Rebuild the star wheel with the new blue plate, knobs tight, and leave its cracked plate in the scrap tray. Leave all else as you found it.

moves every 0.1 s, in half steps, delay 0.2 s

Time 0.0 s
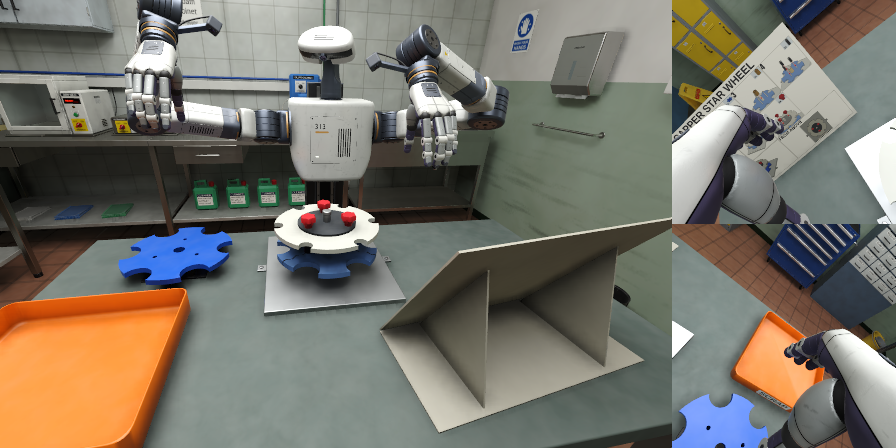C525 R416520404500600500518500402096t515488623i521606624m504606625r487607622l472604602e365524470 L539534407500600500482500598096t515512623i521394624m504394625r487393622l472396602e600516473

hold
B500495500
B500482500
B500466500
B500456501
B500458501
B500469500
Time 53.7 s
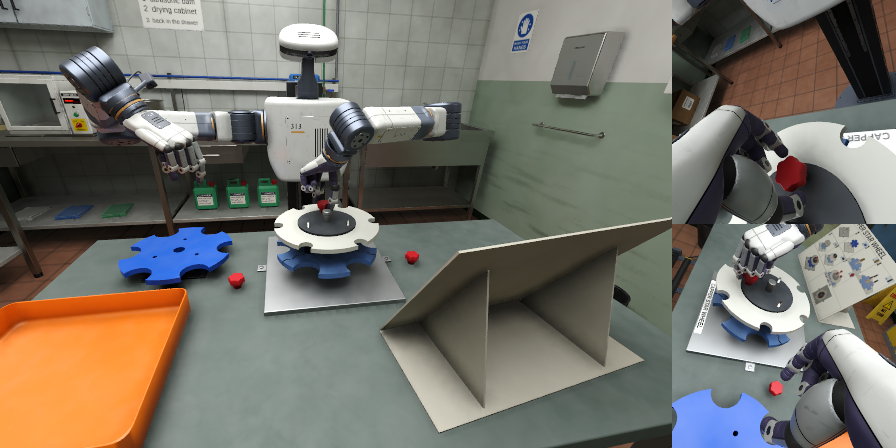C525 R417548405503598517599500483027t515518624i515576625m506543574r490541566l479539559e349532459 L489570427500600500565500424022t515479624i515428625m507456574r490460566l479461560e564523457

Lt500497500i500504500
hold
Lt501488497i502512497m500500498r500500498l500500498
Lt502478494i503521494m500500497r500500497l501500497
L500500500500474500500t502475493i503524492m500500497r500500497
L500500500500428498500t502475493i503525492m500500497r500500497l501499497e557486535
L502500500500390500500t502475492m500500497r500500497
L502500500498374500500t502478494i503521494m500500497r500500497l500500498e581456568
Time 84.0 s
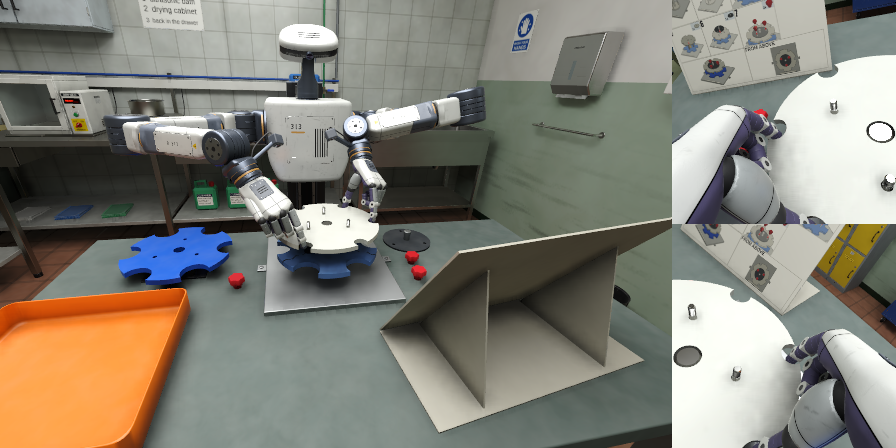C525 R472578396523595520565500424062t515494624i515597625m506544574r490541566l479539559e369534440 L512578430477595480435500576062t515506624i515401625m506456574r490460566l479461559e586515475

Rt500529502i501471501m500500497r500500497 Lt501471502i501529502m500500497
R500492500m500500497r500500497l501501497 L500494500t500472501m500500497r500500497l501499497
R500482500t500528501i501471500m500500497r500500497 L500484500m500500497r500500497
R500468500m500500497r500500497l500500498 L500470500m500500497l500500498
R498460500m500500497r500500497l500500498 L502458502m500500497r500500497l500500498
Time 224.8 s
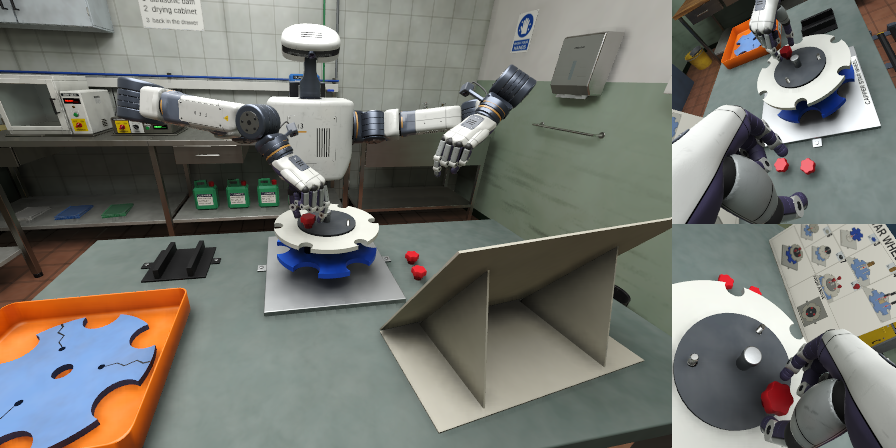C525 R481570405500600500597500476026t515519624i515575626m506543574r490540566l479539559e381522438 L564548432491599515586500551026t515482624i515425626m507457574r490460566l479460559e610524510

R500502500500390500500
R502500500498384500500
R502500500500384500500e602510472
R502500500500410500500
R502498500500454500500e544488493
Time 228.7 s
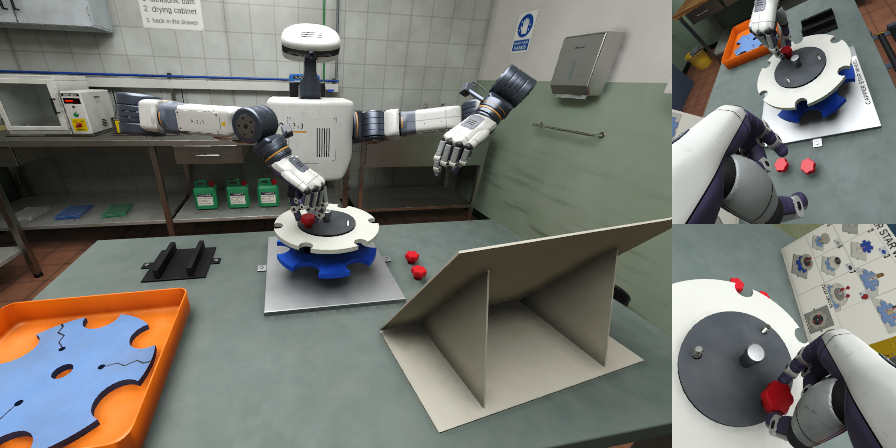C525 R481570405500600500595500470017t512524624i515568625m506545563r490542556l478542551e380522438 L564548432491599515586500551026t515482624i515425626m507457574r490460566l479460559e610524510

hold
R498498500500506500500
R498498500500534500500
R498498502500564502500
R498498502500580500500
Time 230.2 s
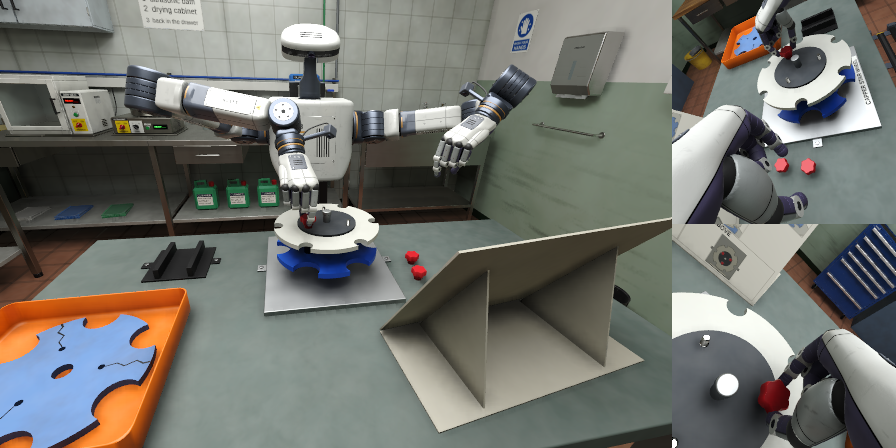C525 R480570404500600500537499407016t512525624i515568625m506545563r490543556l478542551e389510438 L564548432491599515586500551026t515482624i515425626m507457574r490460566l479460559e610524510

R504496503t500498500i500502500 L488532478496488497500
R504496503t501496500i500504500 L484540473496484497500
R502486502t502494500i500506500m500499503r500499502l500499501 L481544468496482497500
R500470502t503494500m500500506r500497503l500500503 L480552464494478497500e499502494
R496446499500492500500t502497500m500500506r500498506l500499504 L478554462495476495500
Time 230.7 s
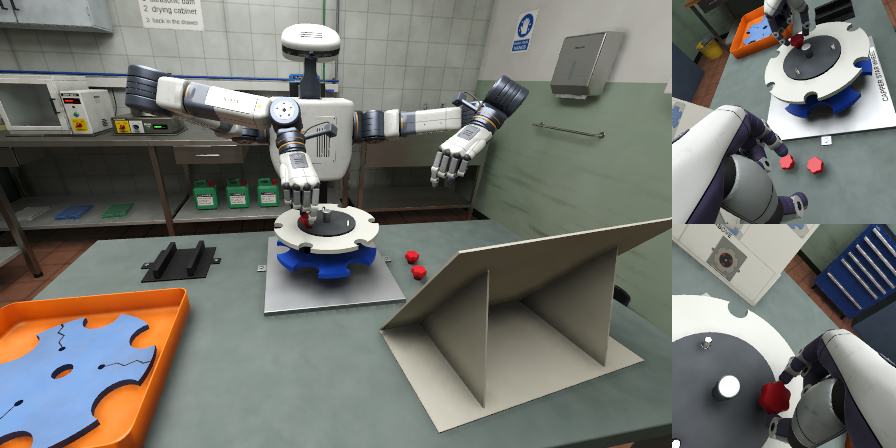C525 R481569405500600500537500407023t512521624i515573626m506544564r490542556l478542551e389509438 L561556426491599512580500560026t515482624i515425626m507457574r490460566l479460559e610525509

R488424500500480498500m500500506r500499504l501497504 L476558460495476495500
R462416500503466494500t501501501m500499505l501498504 L474560459495476495500
R423426499505456493500m500499504r500500502l501499504 L476558460493476495500
R391448498505448493500t501501500m500500502r500500502l501500502 L476554462495478495500
R370474499505444493500r500500502l500500502e386554562 L476550462495478495500
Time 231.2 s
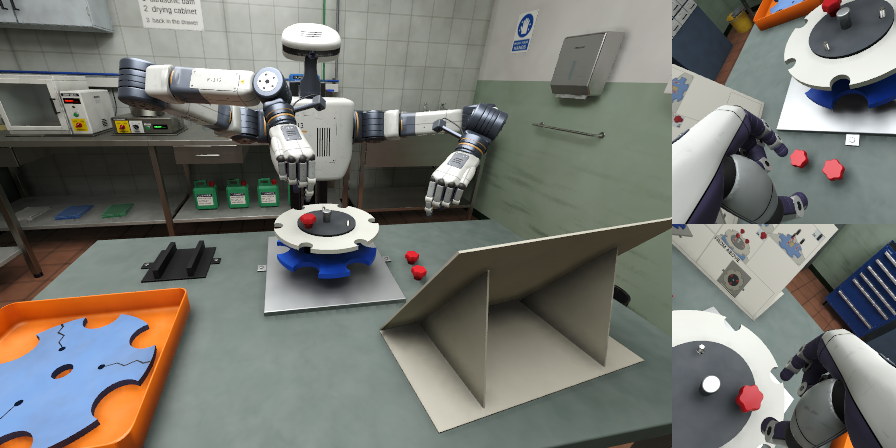C525 R474552405503600502555500417027t514518625i515576626m506543573r490540562l479539558e377508444 L556571416494600506566500575026t515482624i515425626m507457574r490460566l479460559e609526504

R365494498507444493500m500500501r500500502l500500501e400560562 L478548464495480495500
R367500498509446495500m500500501r500500502e421556558 L481544468497482495500e488494472
R373500497507448497500e443548547 L485542471497482495500e487494469
R383500499507452497500e462536536 L486536473497484495500e488494474
R397502499507456497500e476526522 L486534475497486495500
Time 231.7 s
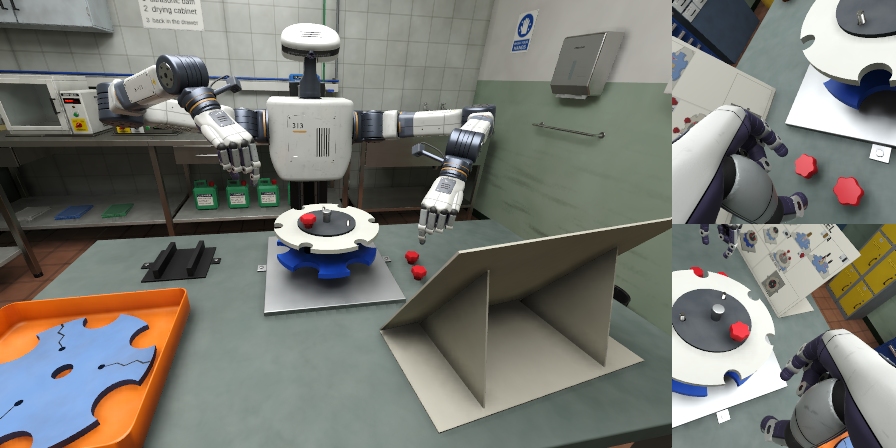C525 R441548405506599510587500451026t515519624i515576626m506543574r490540565l478539560e354522459 L551583407497600502552500586026t515482624i515425626m507457574r490460566l479460559e606526497

R411502499506462499500e488518510 L489530478498488498500
R427502498506468501500e492506509 L491526482498490498500
R441500498504474501500e498504502 L492522485498490498500
R460498499502482500500e500504498 L494514489
R480500501502492500500e500500500 L497508495
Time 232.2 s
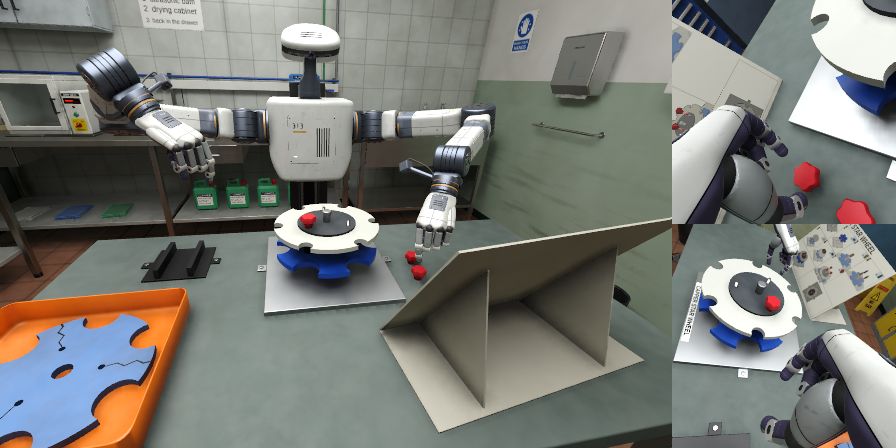C525 R419548405504599516598500480026t515519624i515576626m506543574r490540566l478539560e350526463 L548590402500600500542500591026t515482624i515425626m507457574r490460566l479460559e603526491

Re503500496
hold
hold
L502520498500496500500
L504540499500492500500
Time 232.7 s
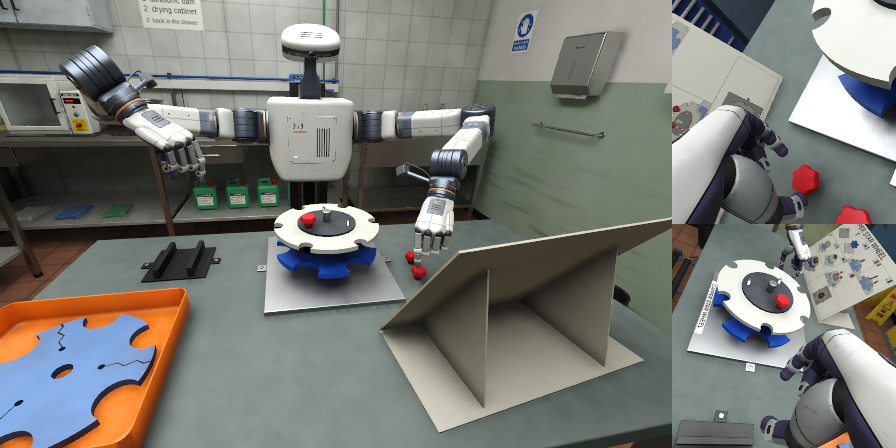C525 R417548405503598517599500483026t515519624i515576626m506543574r490540566l478539560e350526463 L547591401500600500541500591026t515482624i515425626m507457574r490460566l479460559e603526490

L504550501
L502540500
L500524500
hold
hold
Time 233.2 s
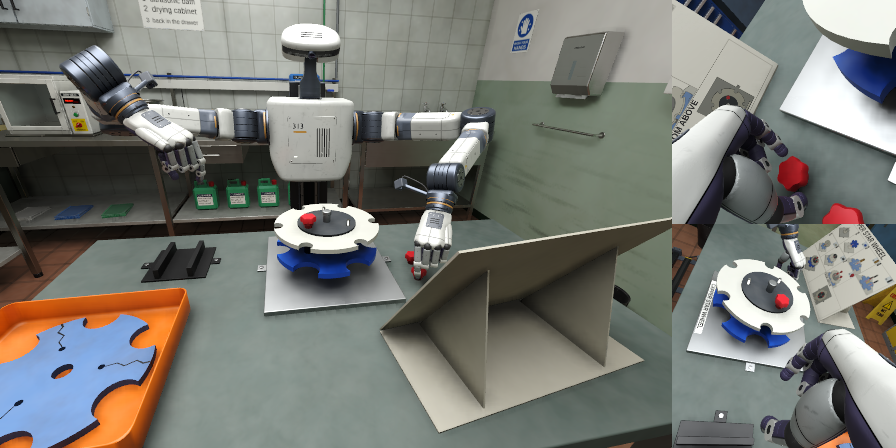C525 R417548405503599517599500483026t515519624i515576626m506543574r490540566l478539560e350526463 L548600401500600500538500592026t515482624i515425626m507457574r490460566l479460559e602530489

hold
Lt500495500i500505500
hold
Lt500495500i500506500
Lt500496500i500506500
Lt500500499i500502500
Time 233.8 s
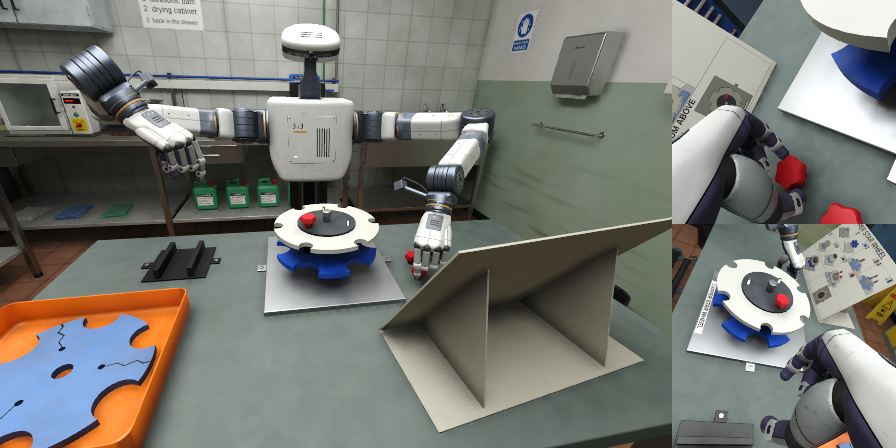C525 R417548405503599517599500483026t515519624i515576626m506543574r490540566l478539560e350526463 L548601401500600500538500592019t515477624i515429626m507457574r490460566l479460559e602530489

Lt500494498i501507498m500500499r500500499l500500499
Lt501487497i502513496m500500497r500500497l500500497
Lt501482496i502516495
L500488500i502515496m500500497r500500497l501500497
L500468500t502483496m500500497r500500497
L500444500500494500500m500500497l501499498
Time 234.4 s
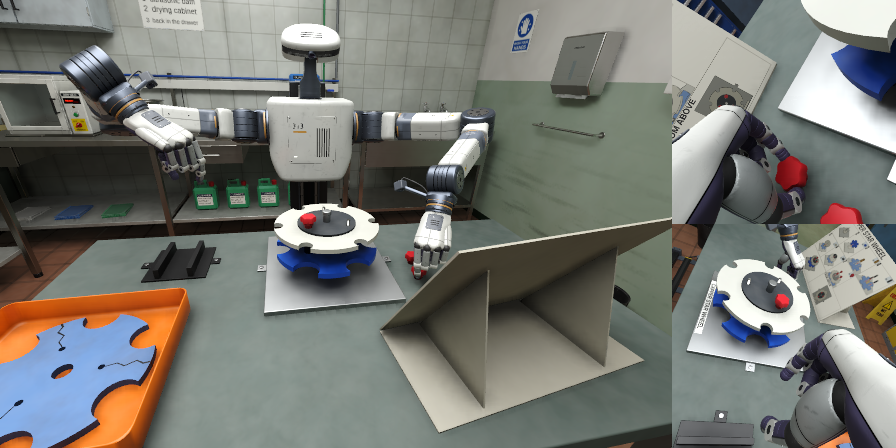C525 R417548405503599517599500483026t515519624i515576626m506543574r490540566l478539560e350526463 L548600401500600500538500592017t515476624i515432625m507457572r490460563l479460557e602530489

L500424500500482500500m500500497r500500497l500500498e499462508
L493404503500470500500
L483388505500462498500m500500497r500499497l500500498
L465384514500458498500
L443388523500456500500m500500497r500499498l500499498e470432485
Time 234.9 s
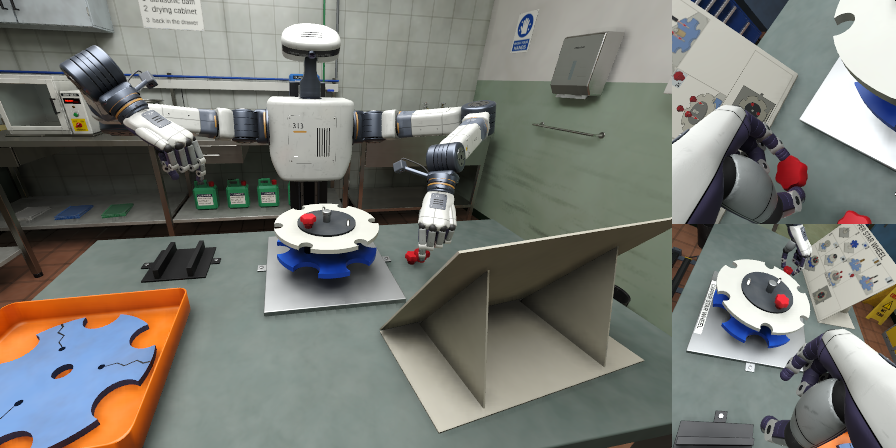C525 R417548405503599517599500483026t515519624i515576626m506543574r490540566l478539560e350526463 L547583401500600500524500597017t515476624i515432625m507457567r490460559l479460554e602521491

L421410534500454500500e458428473
L404436543502454500500m500499498r500499498l500499499e444430458
L391462547502454500500e428434445
L384482550500454500500e413438437
L382494549500456500500r499499499e398444432
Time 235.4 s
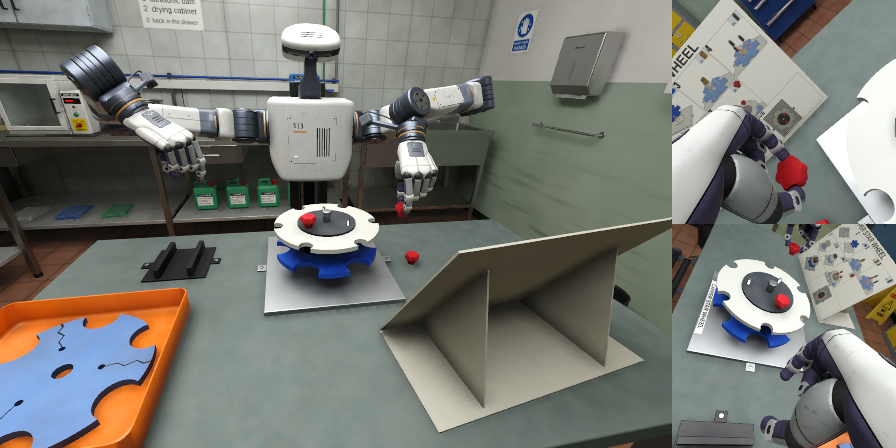C525 R417548405503599517599500483026t515519624i515576626m506543574r490540566l478539560e350526463 L530560409500600500486500599017t515476624i515432625m507456563r490458556l478459551e591504483

L387498548500458500500e391452437
L395500545502460500500e390460445
L406500541502464500500e394468454
L421504536502468500500e405478464
L435512528500472500500
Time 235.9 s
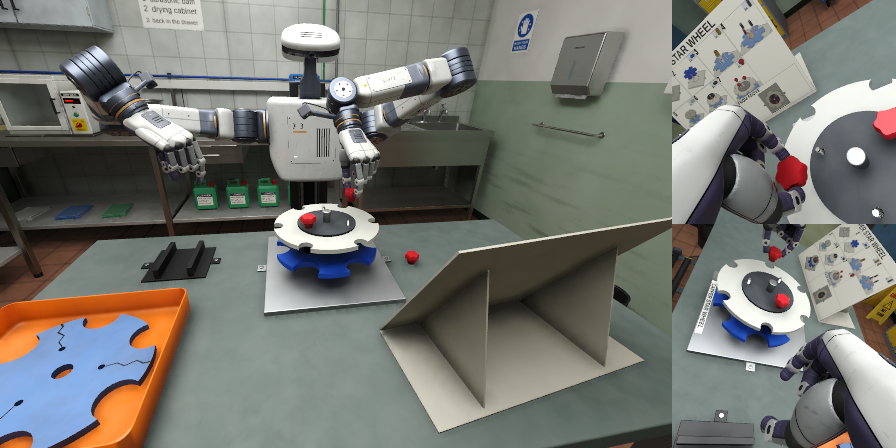C525 R417548405503598517599500483026t515519624i515576626m506543574r490540566l478539560e350526463 L502558421500600500451500587018t515476624i515432625m507456563r490457556l478459551e564492469

L456522519500480500500
L476530510500488502500
L493528503502494502500
hold
hold
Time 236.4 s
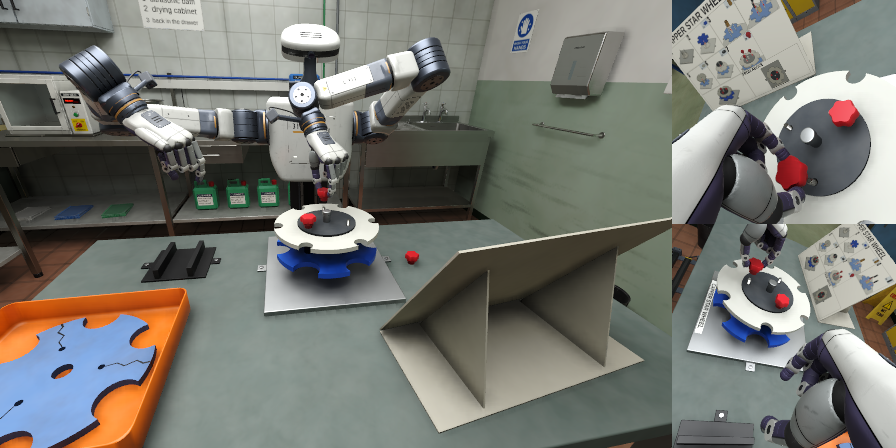C525 R417548405503598517599500483026t515519624i515576626m506543574r490540566l478539560e350526463 L489563427500600500435500576018t515476624i515432625m507456563r490457556l478459551e551492463

hold
hold
L502502500499500504500
L502504500499500506500
L502510500
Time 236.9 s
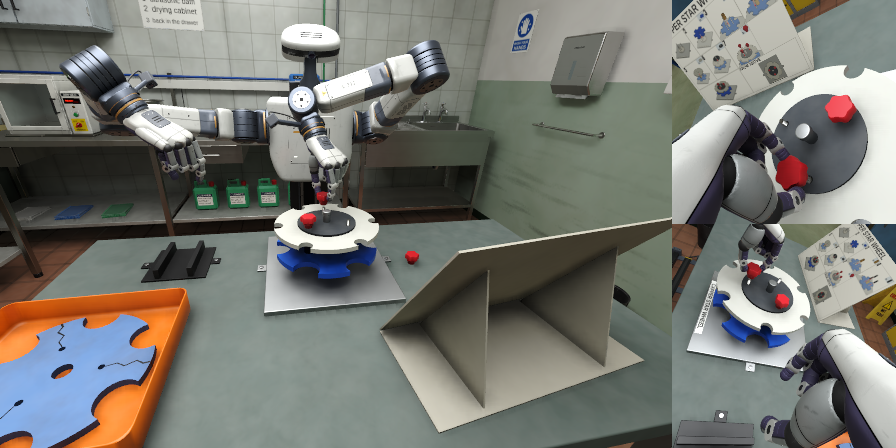C525 R417548405503599517599500483026t515519624i515576626m506543574r490540566l478539560e350526463 L489564427499600500435499576018t515476624i515432625m507456563r490457556l478459551e551493463

L502516500500500502500
L500520500
L500520500500508500500
L500514498500548500500e537508508
L500506498502592500500e581516524
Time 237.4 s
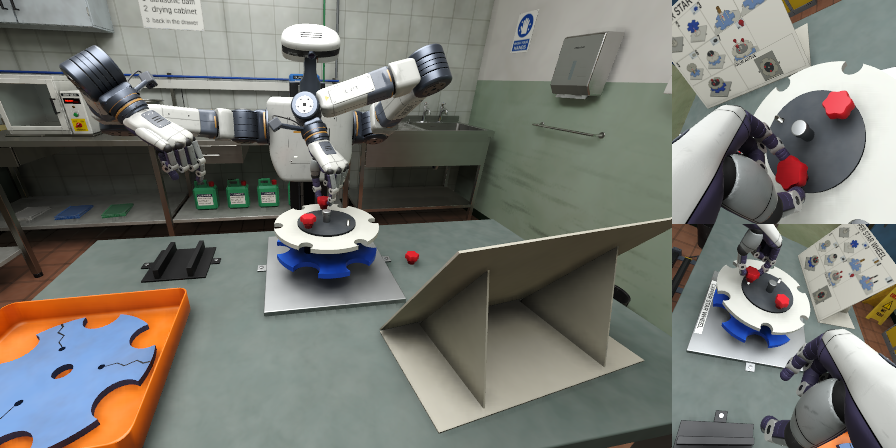C525 R417548405503599517599500483026t515519624i515576626m506543574r490540566l478539560e350526463 L489568427497600500436498577018t515476624i515432625m507456563r490457556l478459551e553495462

L500502498502618500500
L500502498500622500500e609546537
L498502500500616502500e593538540
L498502500500604502500
R498500500 L498502500500596500500e555536523
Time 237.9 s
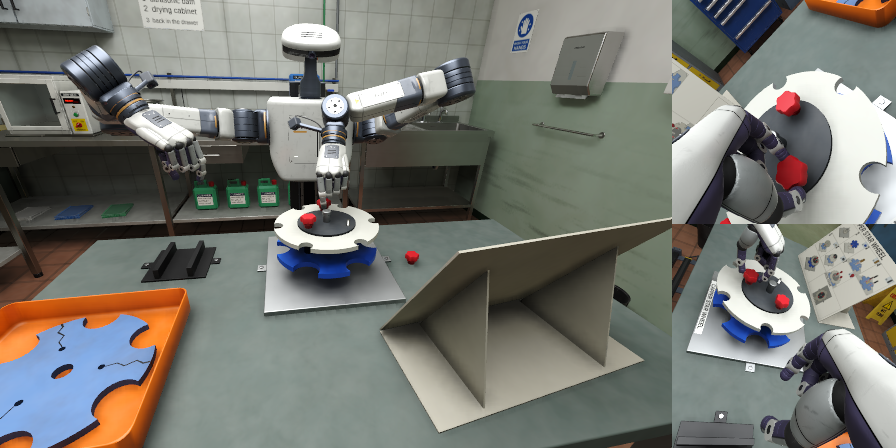C525 R417548405503599517599500483026t515519624i515576626m506543574r490540566l478539560e350526463 L490569426499600503523497597018t516476624i515432625m507456563r490457556l478459551e575502469

L498502500500592500500
L498502500500590500500
L498502500500568502500e520560491
L498502500502536502500
L500500500502512500500
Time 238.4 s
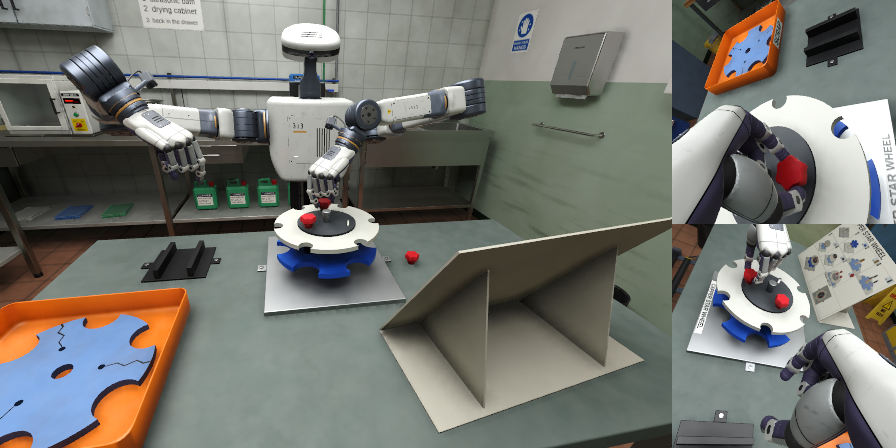C525 R417548405503599517599500483026t515519624i515576626m506543574r490540566l478539560e350526463 L489569426501600502583498555018t516476624i515432625m507456563r490457556l478459551e584513471

hold
Lt500489498i501510498m500499499r500499500
Lt500493499i501505499
hold
L500502500i501506499m500500501
L500504502
Lr500500501
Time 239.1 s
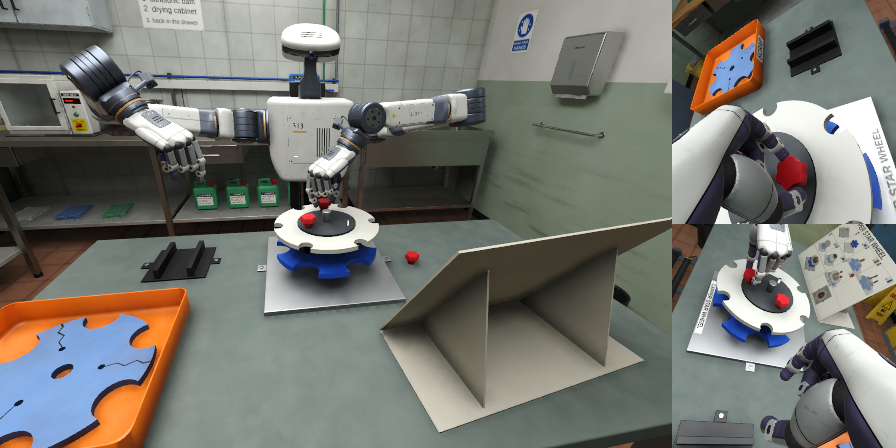C525 R417548405503599517599500483026t515519624i515576626m506543574r490540566l478539560e350526463 L489569426501600503586498551019t516477624i515431625m507455562r490457556l478459551e585515471

Lt500492499i501507499
Lt500490498i501509498
Lt501488497i502511497r500500499
Lt500491498i501509498r500500499
L509500508496500499500t500497500i500503500
L515498517494498501500t500501500i500499500r500500501
L512500535496494501500t500504500i500498500
L508502548498488500500t500507500i501499499
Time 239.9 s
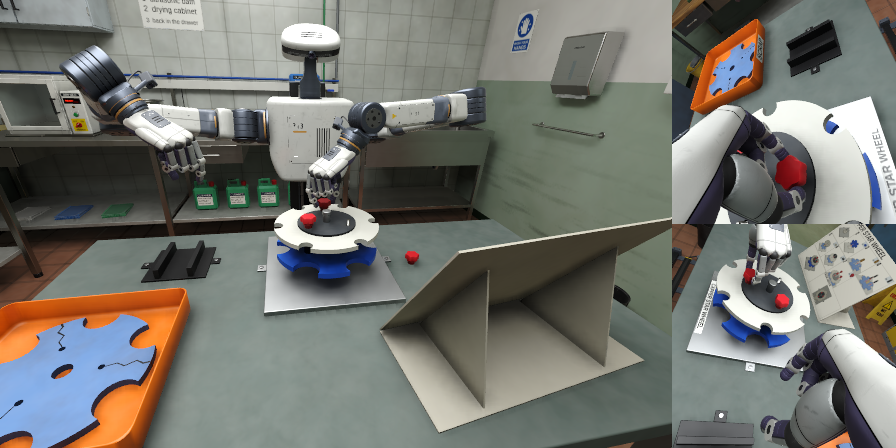C525 R417548405503598517599500483026t515519624i515576626m506543574r490540566l478539560e350526463 L490568427501600501586499551019t515475624i514428626m507455563r490457556l478459551e586515473

L512502549500484500500
L525500535500482500500i501507499
L537500510500482500500i501508500
L542500489500482498500i500509500
L538502466500482498500i498508499e510496514
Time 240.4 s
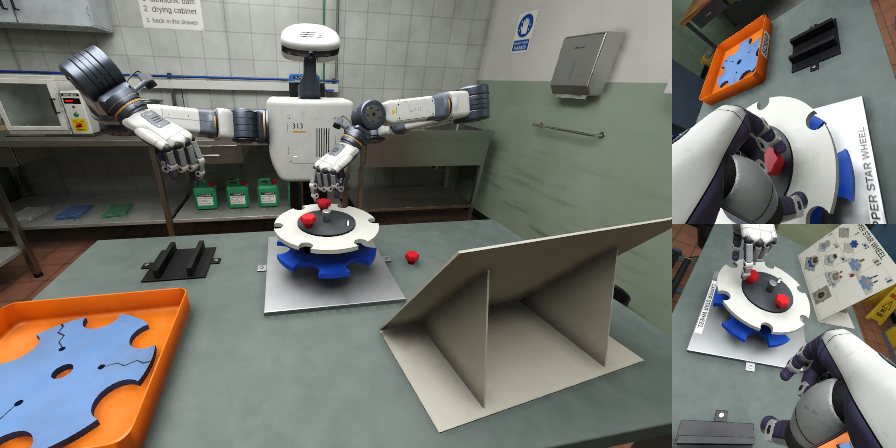C525 R416548405503599517599500483026t515519624i515576626m506543574r490540566l478539560e350526463 L493569436500600500580501560029t515482624i516421625m507455563r490457557l478459551e591514479

L528502452500480500500e498494502
L502504454500482500500i497495500e484490485
L477504468500482498500i497492501
L457502489500482498500i498491501
L450500510500482500500i498490502
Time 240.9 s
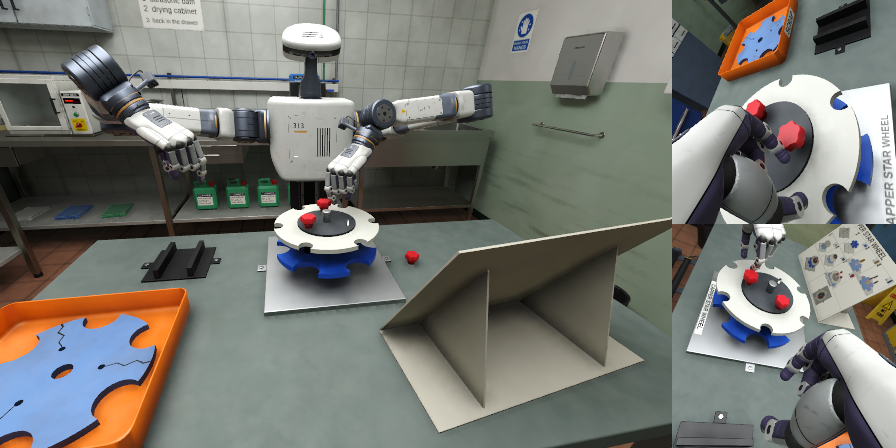C525 R417548405503599517599500483026t515519624i515576626m506543574r490540566l478539560e350526463 L499569429500600500570500571023t515482624i515434624m507455563r490457557l478459551e590512478

L450500532500486502500i499492501
L460500548500486500500
L486500548500484500500i501505500
L510500540500484500500i502508500
L531500521500484500500i501508500e516490523
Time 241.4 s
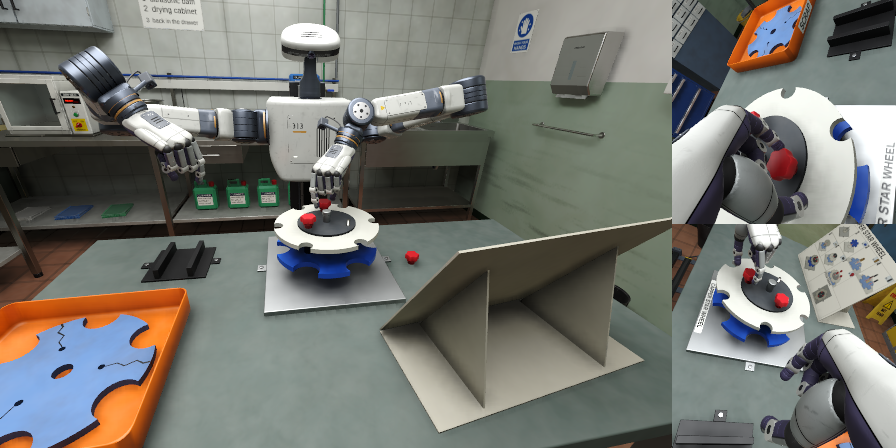C525 R416548405503598517599500483026t515519624i515576626m506543574r490540566l478539560e350526463 L488569433500600500559500581031t515482624i513418625m507455563r490457557l478459551e584508473

L544500503500482498500i500511499
L548502482500480498500i499510499
L543502462500480500500i497504499
L517504456500480500500i497496500
L490504460500482498500i497493501
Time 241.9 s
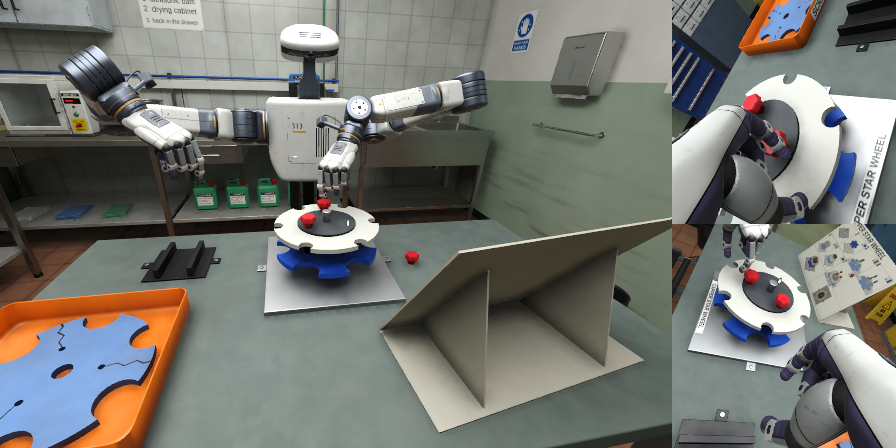C525 R416548405503599517599500483026t515519624i515576626m506543574r490540566l478539560e350526463 L496569436500600499548501588023t515482624i517434624m507455563r490457557l478459551e588507478

L464502476500482498500i498493501
L449500491500484500500i498491501
L443500515500484502500i499493500e441476462
L448502532500484500500e446474471
L469500541500484500500i501506500e462476484
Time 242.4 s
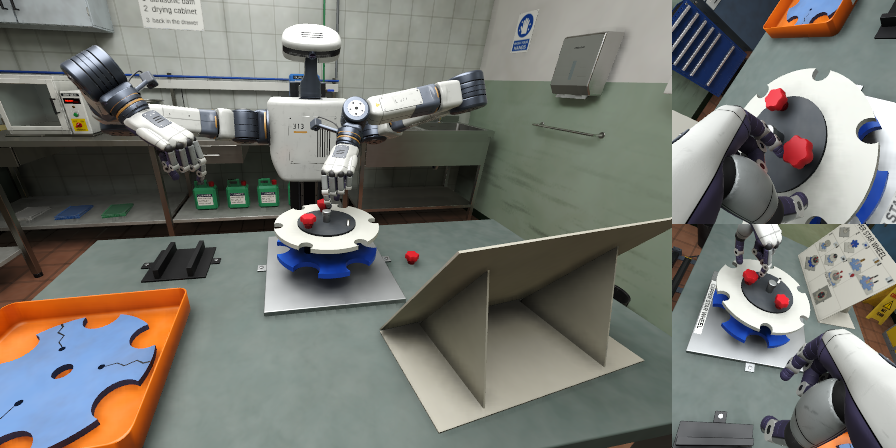C525 R417548405503598517599500483026t515519624i515576626m506543574r490540566l478539560e350526463 L492569429500600500533500594030t515482624i513420625m507455563r490457557l478459551e579505471

L493500541500486500500i502509500
L521498532500484500500i502511500
L539500519500482500500i501512499
L551502498500480498500i499511499
L550502478500480498500
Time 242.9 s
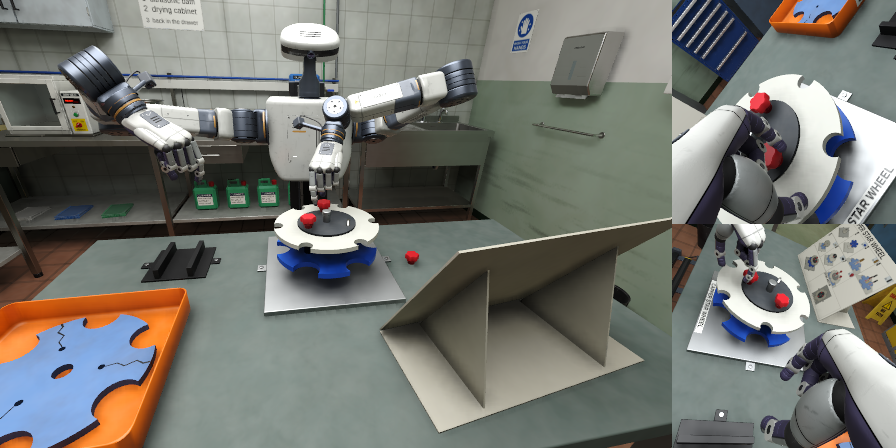C525 R416548405503598517599500483026t515519624i515576626m506543574r490540566l478539560e350526463 L487569438499600500521501598028t515482624i518423626m507455563r490457557l478459551e575501470

L528502464502482500500i497496501
L503504460502482500500i497492501
L475502465500482500500i497491501
L458502475500484500500i498489501e444486468
L460500487500492500500i499492501e453488476
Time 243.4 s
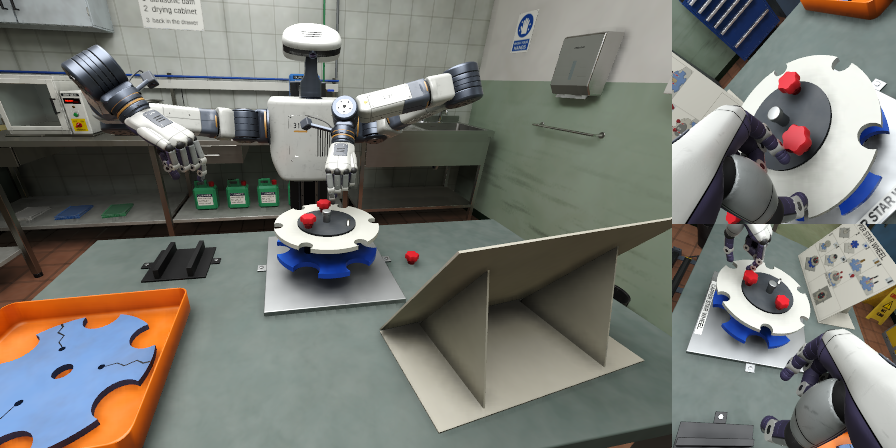C525 R417548405503599517599500483026t515519624i515576626m506543574r490540566l478539560e350526463 L495569432500600500505500600023t515482624i515433624m507455563r490457557l478459551e575502470

hold
Li501504500
Li501506500
Li501507499
L498500502500500500500i501509499
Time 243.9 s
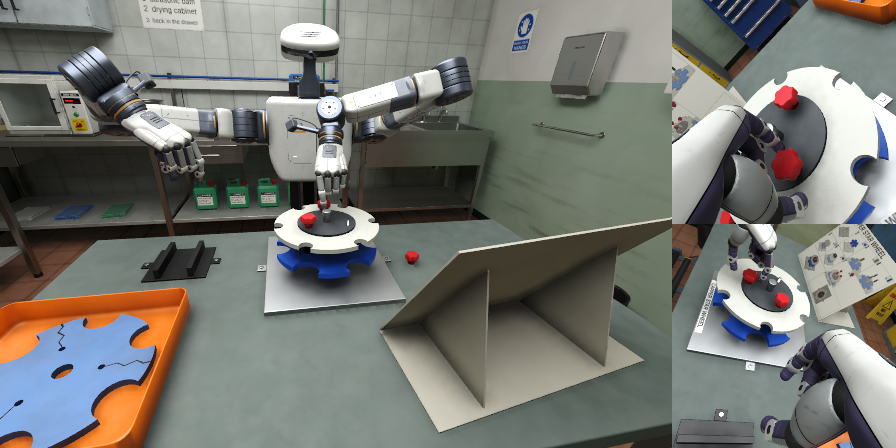C525 R416548405503598517599500483026t515519624i515576626m506543574r490540566l478539560e350526463 L489569430500600500499500600030t515482624i513419626m507455563r490457557l478459551e569500466

Li502509499
L488500508i502510499
L473500516i502511499
L467500525i502512499
L474500536i502514499
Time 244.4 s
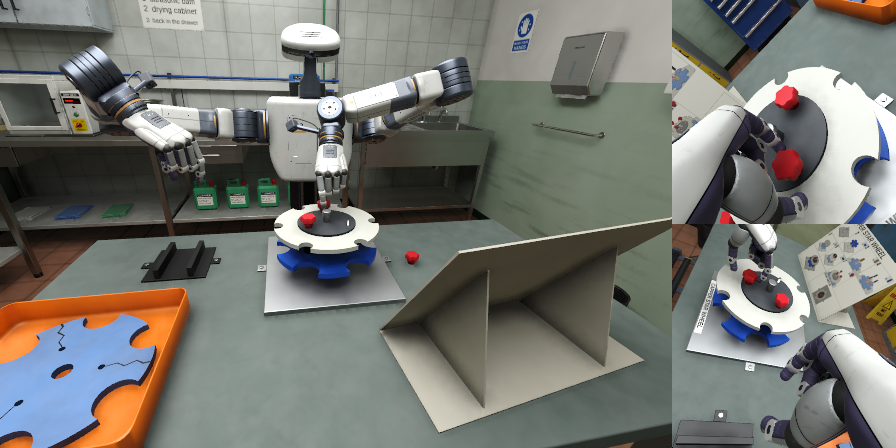C525 R417548405503598517599500483026t515519624i515576626m506543574r490540566l478539560e350526463 L488569430500600500499500600030t515482624i514420625m507455563r490457557l478459551e567500465

L497500542i501515499
L524500538
L541500521i499500500m500500501l500500501e537498524
L548502502i499495500e546502528
L541502483i498492501
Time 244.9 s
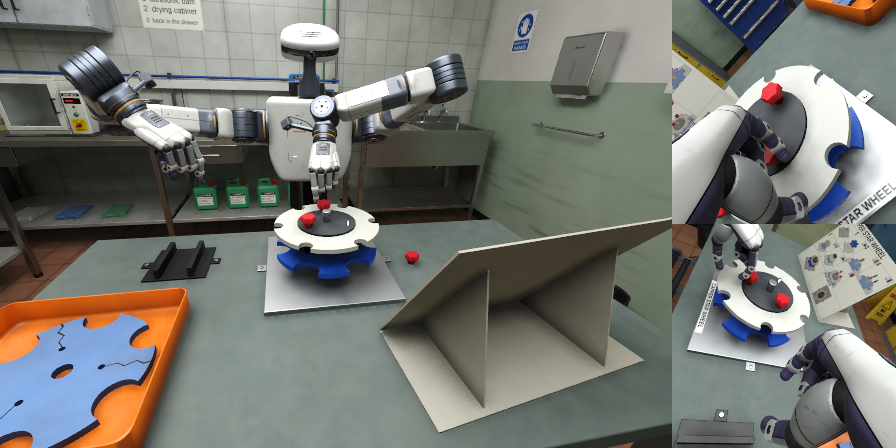C525 R417548405503599517599500483026t515519624i515576626m506543574r490540566l478539560e350526463 L487569438500600500499500600023t515482624i516435624m507455563r490457557l478459551e568499467

L530502468i498489501
L509502461i498488501
L484502461i499486501
L463502469i500488501
L447500487
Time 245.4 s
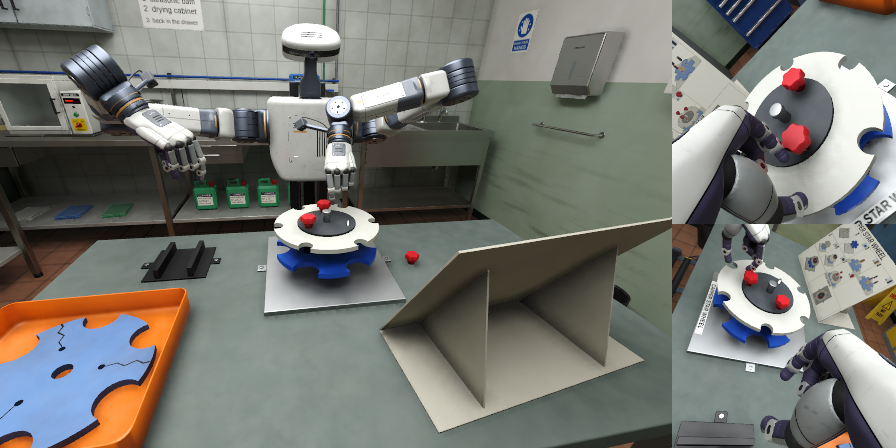C525 R417548405503599517599500483026t515519624i515576626m506543574r490540566l478539560e350526463 L494570433500600500499500600025t515482624i514429624m507455564r490457557l478459552e573501469

L448500510
L461500526i501503501e464486486
L477500518i501506501
L485500491i501507500
L503500468i500507500
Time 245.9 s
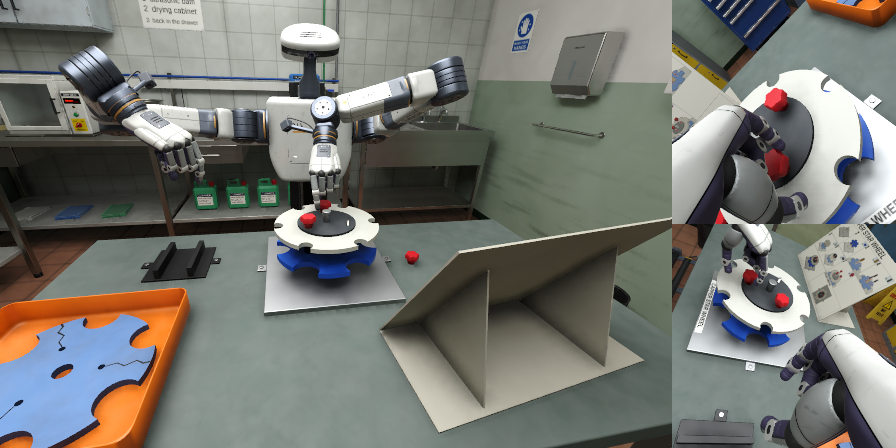C525 R416548405503598517599500483026t515519624i515576626m506543574r490540566l478539560e350526463 L484570433500600500499500600032t515482624i515417626m507455564r490457557l478459552e564499464

L533500461m500501503r500502502l501501502
L545500471500474500500m500501505r500502504l501501504
L530500489500428500500m500500506r500501502l500500503e457482489
L507500497500390500500m500500506r500502504l500500503e403472472
L494498499498376500500m500501505
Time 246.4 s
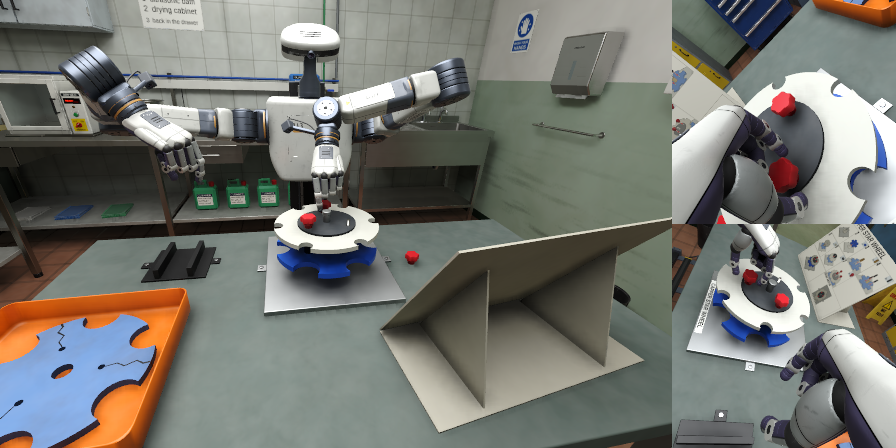C525 R417548405503599517599500483026t515519624i515576626m506543574r490540566l478539560e350526463 L489570427500600500487500599027t515482624i515425626m507456568r490459560l478460555e564499464

L494500499498400498500r500501503
L500500502500446498500r500500502l500500502
Lr500500502
hold
Lr500499501l501501501
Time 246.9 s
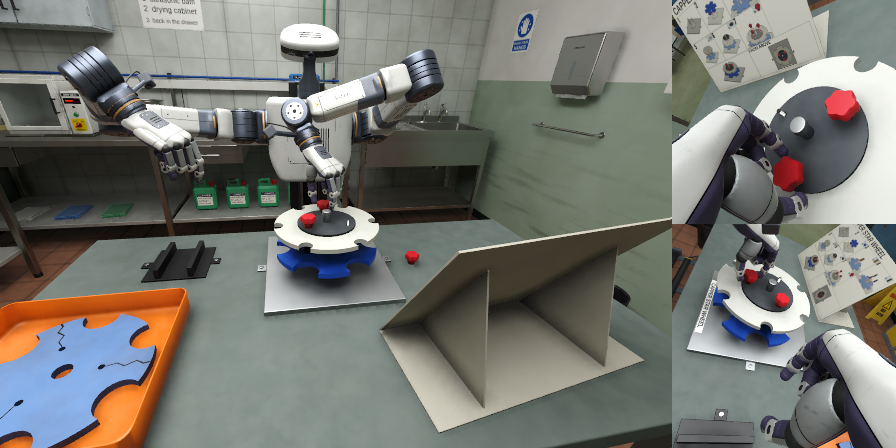C525 R416548405503598517599500483026t515519624i515576626m506543574r490540566l478539560e350526463 L489570427500600500423500563026t515482624i515425626m507457574r490460564l478460558e547498458

hold
hold
L500500498
hold
L498500500
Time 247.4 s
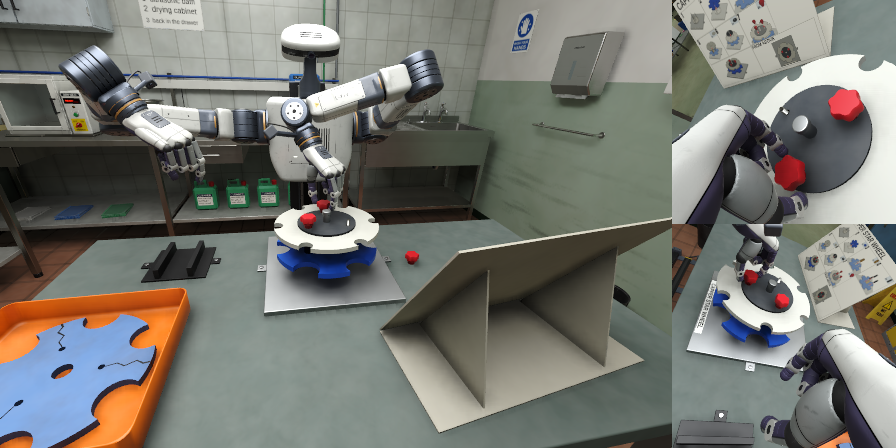C525 R417548405503598517599500483026t515519624i515576626m506543574r490540566l478539560e350526463 L489570427500600500423500563026t515482624i515425626m507457574r490460566l479461559e547498458

L498500500
hold
hold
L502500500500484500500t500496500i500507499
L502500500500470500500
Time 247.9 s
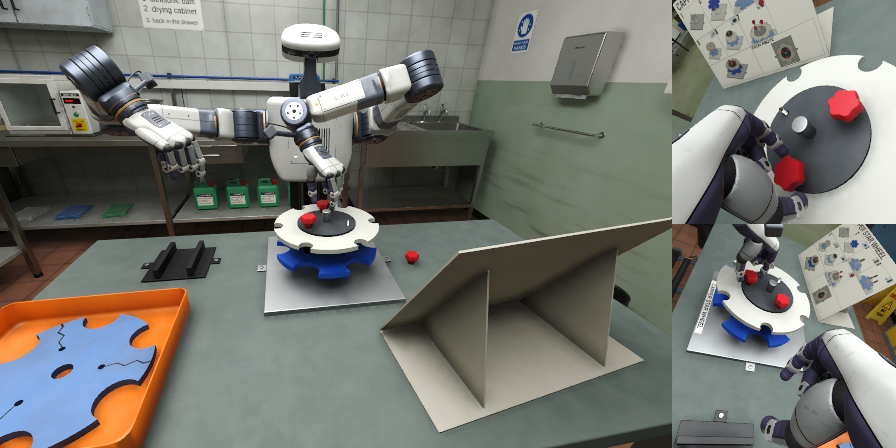C525 R417548405503599517599500483026t515519624i515576626m506543574r490540566l478539560e350526463 L489570426500600500423500563026t515482624i515425626m507457574r490460566l479461559e547498458

L500500500500476500500t499496500i500506499
L498500500500498500500t499496500i500499500
L500500500500546500500i500499500e530488513
L500500502500592500500t501499500i501503500
L502500502500620500500t501494499i501509499m500500499r500500499l500500499
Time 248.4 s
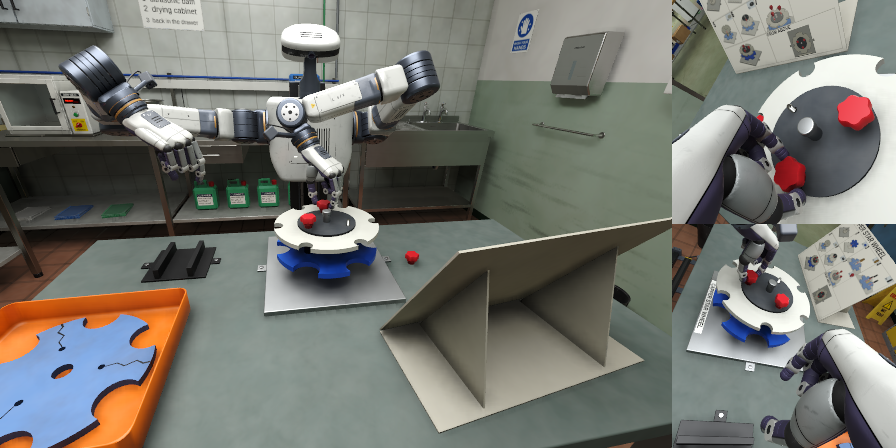C525 R417548405503598517599500483026t515519624i515576626m506543574r490540566l478539560e350526463 L489570426500600500417500556020t515477624i515429625m507457574r490460566l479461559e546498458

L502500500500624500500t501488497i502515497m500500497r500500497l500500497e616520536
L502500500500626500500t500485496i502517495
L502500502500624500500m500500497r500500497l501500497e614542545
L502500502500614502500t499483496i502517495m500500497r500500497e594534546
L502500500500602502500m500500497l501499498
